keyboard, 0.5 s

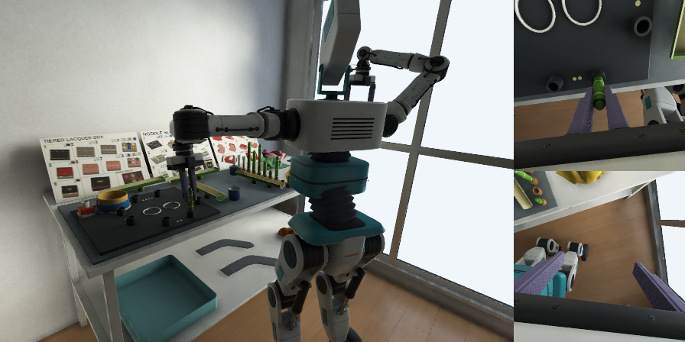R 498 60 1322, 0 100 0, 94 0 34, 128. L -238 385 921, 13 98 -12, 70 0 71, 19. Base. Camera 1285, 1 28 96, 100 -3 0

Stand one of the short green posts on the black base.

L> f8 s1 x18
